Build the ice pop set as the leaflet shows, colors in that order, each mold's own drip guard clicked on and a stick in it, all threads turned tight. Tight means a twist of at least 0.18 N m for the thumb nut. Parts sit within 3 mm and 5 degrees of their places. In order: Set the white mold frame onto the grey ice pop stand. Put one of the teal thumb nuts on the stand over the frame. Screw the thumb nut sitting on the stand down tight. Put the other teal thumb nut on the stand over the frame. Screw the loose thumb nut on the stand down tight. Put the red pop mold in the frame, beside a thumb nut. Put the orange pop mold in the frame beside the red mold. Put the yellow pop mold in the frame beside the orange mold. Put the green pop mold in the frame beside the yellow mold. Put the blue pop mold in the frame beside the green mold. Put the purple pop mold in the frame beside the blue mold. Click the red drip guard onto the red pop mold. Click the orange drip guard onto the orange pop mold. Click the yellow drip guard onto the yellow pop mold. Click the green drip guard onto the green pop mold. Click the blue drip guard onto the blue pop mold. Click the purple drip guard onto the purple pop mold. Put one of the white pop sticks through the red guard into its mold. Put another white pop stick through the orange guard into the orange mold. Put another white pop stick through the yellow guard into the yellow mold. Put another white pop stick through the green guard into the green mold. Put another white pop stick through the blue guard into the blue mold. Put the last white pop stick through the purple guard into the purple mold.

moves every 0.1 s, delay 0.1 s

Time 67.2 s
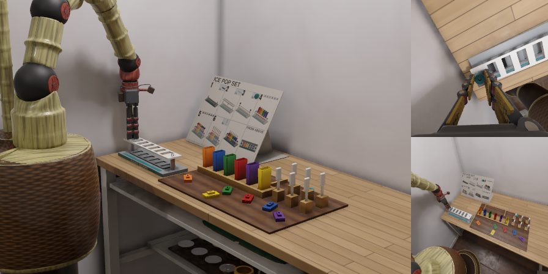C517 R429676849500600499523499403026e403528783

R500498498500536500500
R499498498500547500500
R499498498501553500500
R499498498501553500500
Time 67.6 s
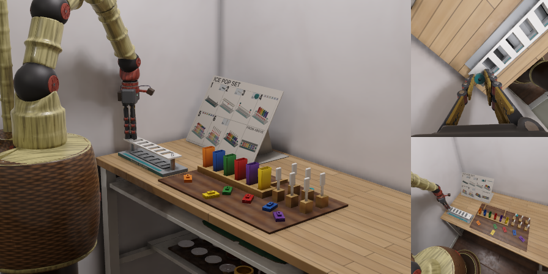C517 R429676849500600499469499405025e403528783

R499498498501553500500
R499498498501554500500
R499498499501554500500
R499498499501554499500
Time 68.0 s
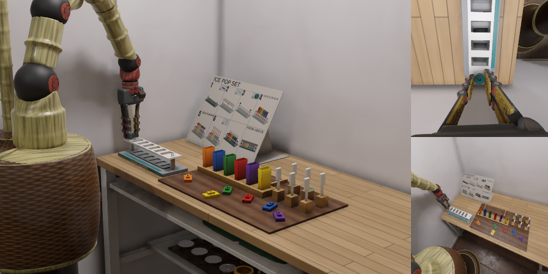C517 R429676849500600499412499452025e403528783

R500498499501554499500
R500498499501553499500
R500498499501553499500
R500498499501552499500
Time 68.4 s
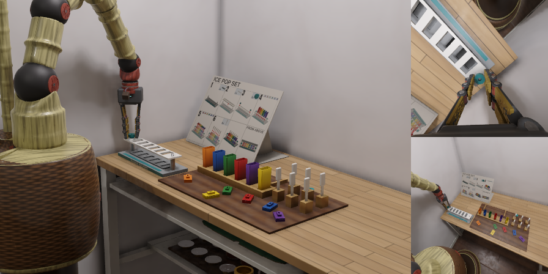C517 R429676849500600499403500524025e403529783

R500498499500544499500
R500498499500532500500
R500497499501518500500
R500497499501508500500
